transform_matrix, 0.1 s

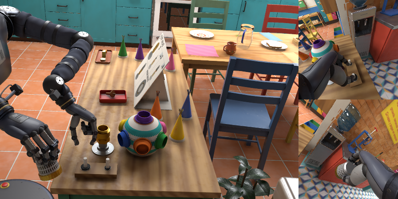R 462 -429 1074, 34 -18 -92, 91 -19 37, 41, tips 15 20 124, 20 76 125, 4 76 125, -12 71 122, -28 73 110. L 496 -176 935, 8 -41 -91, -98 -19 0, 21, tips 15 -21 124, 15 -72 126, 7 -43 74, -10 -40 66, -21 -39 59. Base. Camera 742 -1024 1615, -3 87 -50, 99 8 7
right matrix: 0.243 0.907 0.343 0.462 0.965 -0.190 -0.183 -0.429 -0.101 0.375 -0.922 1.074; gripper: 0.041; thumb: 0.015 0.020 0.124; index: 0.020 0.076 0.125; middle: 0.004 0.076 0.125; ring: -0.012 0.071 0.122; little: -0.028 0.073 0.110
left matrix: 0.179 -0.981 0.077 0.496 -0.893 -0.195 -0.406 -0.176 0.413 0.004 -0.911 0.935; gripper: 0.021; thumb: 0.015 -0.021 0.124; index: 0.015 -0.072 0.126; middle: 0.007 -0.043 0.074; ring: -0.010 -0.040 0.066; little: -0.021 -0.039 0.059
base: 0.000 0.000 0.000

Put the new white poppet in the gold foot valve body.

right matrix: 0.243 0.907 0.343 0.462 0.965 -0.190 -0.182 -0.429 -0.100 0.375 -0.922 1.074; gripper: 0.027; thumb: 0.017 0.049 0.115; index: 0.019 0.057 0.121; middle: 0.004 0.067 0.122
left matrix: 0.179 -0.981 0.079 0.496 -0.891 -0.195 -0.409 -0.180 0.416 0.002 -0.909 0.912
